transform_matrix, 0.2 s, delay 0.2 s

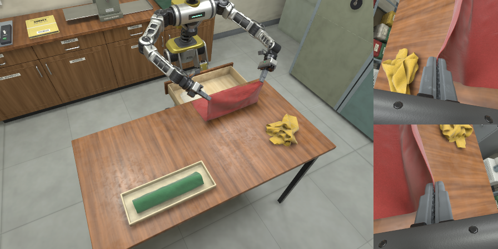R 668 -209 972, 51 66 -56, 74 0 67, 2. L 669 143 974, 51 -66 -55, -73 0 -68, 2. Base. Camera 1453 -721 1845, -58 28 -76, 43 90 1
right matrix: -0.443 0.738 0.509 0.668 0.754 -0.001 0.657 -0.209 0.486 0.675 -0.556 0.972; gripper: 0.002
left matrix: -0.449 -0.735 0.509 0.669 -0.753 0.004 -0.658 0.143 0.482 -0.678 -0.555 0.974; gripper: 0.002
base: 0.000 0.000 0.000

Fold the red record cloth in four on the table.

right matrix: -0.457 0.712 0.533 0.681 0.756 -0.005 0.654 -0.209 0.468 0.702 -0.536 0.951; gripper: 0.000
left matrix: -0.464 -0.711 0.528 0.683 -0.751 0.001 -0.660 0.143 0.469 -0.703 -0.535 0.953; gripper: 0.000
